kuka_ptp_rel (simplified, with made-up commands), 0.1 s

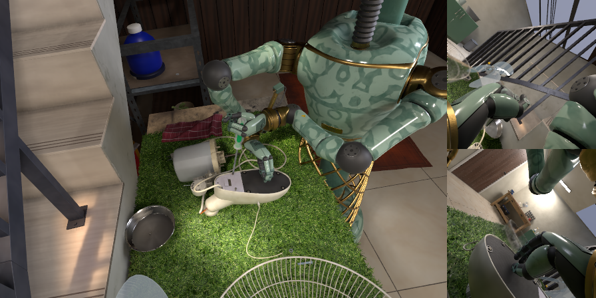R joints 103 18 -13 132 -71 83 -36, 286 -113 101, 37 35 -86, 37 79 48, 5, tips 12 32 103, 18 50 105, 4 50 105. L joints 63 -19 77 98 148 -88 -174, 321 -225 299, 37 -92 15, -93 -37 2, 0, tips 30 -57 88, 15 -31 53, 5 -31 50. Torso joints 472. Camera 730 144 740, -52 -48 -71, -60 79 -10

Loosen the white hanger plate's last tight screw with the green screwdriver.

R: PTP_REL {A1 -0.12, A2 0.02, A3 0.03, A4 -0.05, A5 0.01, A6 0.03, A7 -0.07}
R: GRIP(29.5)
L: PTP_REL {A1 0.67, A2 0.47, A3 -0.21, A4 1.03, A5 0.29, A6 0.20, A7 0.04}
